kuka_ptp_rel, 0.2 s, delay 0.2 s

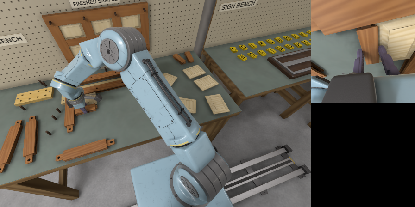R joints -21 50 30 90 -46 57 -43, 504 361 26, 0 0 -100, 100 0 0, 33. Torso joints 506. Base. Camera 9 161 634, 56 -19 -80, -31 -95 0

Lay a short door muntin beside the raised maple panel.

GRIP(0.0)
